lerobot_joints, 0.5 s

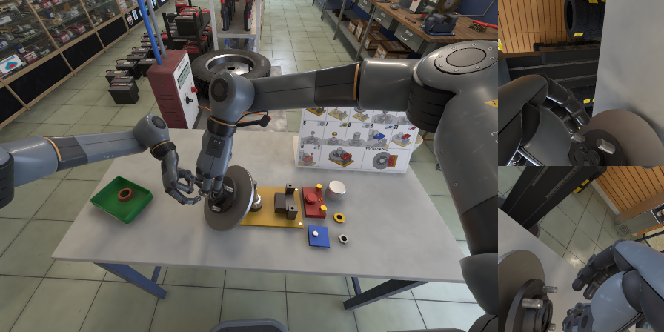R joints 97 38 -99 83 -41 68 56, 460 71 1056, 22 20 -95, -95 26 -16, 31, tips 17 23 124, 26 71 124, 6 71 124, -13 40 67. L joints 71 55 -99 67 -32 94 -18, 483 140 965, -11 -76 -65, 98 -17 4, 32, tips 16 -22 123, 26 -71 125, 6 -71 124, -13 -40 66. Torso joints 728. Head -2 49. Camera 129 -3 1480, 66 -2 -75, -4 -100 0
{"right_j1.pos": 97.1, "right_j2.pos": 37.9, "right_j3.pos": -99.3, "right_j4.pos": 82.9, "right_j5.pos": -40.7, "right_j6.pos": 68.2, "right_j7.pos": 56.5, "right_grip.pos": 32, "right_thumb_x.pos": 16.8, "right_thumb_y.pos": 23.0, "right_thumb_z.pos": 123.5, "right_index_x.pos": 25.7, "right_index_y.pos": 70.8, "right_index_z.pos": 124.5, "right_middle_x.pos": 5.6, "right_middle_y.pos": 70.6, "right_middle_z.pos": 124.5, "right_ring_x.pos": -13.1, "right_ring_y.pos": 40.4, "right_ring_z.pos": 67.0, "left_j1.pos": 71.3, "left_j2.pos": 55.2, "left_j3.pos": -99.5, "left_j4.pos": 66.9, "left_j5.pos": -32.0, "left_j6.pos": 94.0, "left_j7.pos": -18.4, "left_grip.pos": 33, "left_thumb_x.pos": 16.4, "left_thumb_y.pos": -22.4, "left_thumb_z.pos": 123.1, "left_index_x.pos": 25.7, "left_index_y.pos": -70.7, "left_index_z.pos": 124.8, "left_middle_x.pos": 5.6, "left_middle_y.pos": -70.5, "left_middle_z.pos": 124.4, "left_ring_x.pos": -13.1, "left_ring_y.pos": -40.0, "left_ring_z.pos": 66.3, "t1.pos": 728.3, "pan.pos": -2.1, "tilt.pos": 48.8}

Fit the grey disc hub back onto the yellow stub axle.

{"right_j1.pos": 97.1, "right_j2.pos": 38.2, "right_j3.pos": -99.3, "right_j4.pos": 83.2, "right_j5.pos": -40.8, "right_j6.pos": 68.2, "right_j7.pos": 56.5, "right_grip.pos": 32, "right_thumb_x.pos": 17.2, "right_thumb_y.pos": 22.6, "right_thumb_z.pos": 123.6, "right_index_x.pos": 25.8, "right_index_y.pos": 70.8, "right_index_z.pos": 124.5, "right_middle_x.pos": 5.6, "right_middle_y.pos": 70.3, "right_middle_z.pos": 124.4, "right_ring_x.pos": -13.6, "right_ring_y.pos": 40.9, "right_ring_z.pos": 66.6, "left_j1.pos": 71.2, "left_j2.pos": 55.2, "left_j3.pos": -99.4, "left_j4.pos": 67.3, "left_j5.pos": -32.0, "left_j6.pos": 93.8, "left_j7.pos": -18.1, "left_grip.pos": 33, "left_thumb_x.pos": 16.3, "left_thumb_y.pos": -22.8, "left_thumb_z.pos": 123.1, "left_index_x.pos": 25.9, "left_index_y.pos": -71.4, "left_index_z.pos": 125.4, "left_middle_x.pos": 5.6, "left_middle_y.pos": -70.5, "left_middle_z.pos": 124.2, "left_ring_x.pos": -13.3, "left_ring_y.pos": -40.6, "left_ring_z.pos": 66.1, "t1.pos": 728.3, "pan.pos": -2.1, "tilt.pos": 48.7}
